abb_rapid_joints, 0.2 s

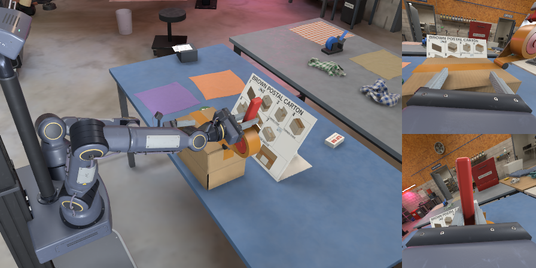R joints 39 9 26 95 135 18 -141, 623 -384 380, 100 0 0, 0 -94 -33, 22. L joints 2 108 94 104 -9 -88 -118, 542 -151 204, 97 -26 -4, -26 -97 0, 100. Torso joints 419. Base. Camera -39 -1156 1083, 41 68 -61, 86 -51 1
T_ROB_R: MoveAbsJ [38.9,9.4,26.2,95.4,134.5,18.1,-141.1], vmax, fine, tool0;
T_ROB_R: g_MoveTo 21.8;
T_ROB_L: MoveAbsJ [2.4,108.0,94.1,104.4,-8.7,-88.1,-117.9], vmax, fine, tool0;
T_ROB_L: g_MoveTo 99.9;
Set_torso [419.5];
Set_base [0.0,0.0,0.0];

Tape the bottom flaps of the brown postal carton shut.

T_ROB_R: MoveAbsJ [33.5,9.2,20.2,95.2,133.7,18.7,-138.8], vmax, fine, tool0;
T_ROB_R: g_MoveTo 0.0;
T_ROB_L: MoveAbsJ [2.4,108.4,94.2,104.1,-7.3,-88.5,-118.1], vmax, fine, tool0;
Set_torso [418.6];
Set_base [-0.1,-0.1,0.0];
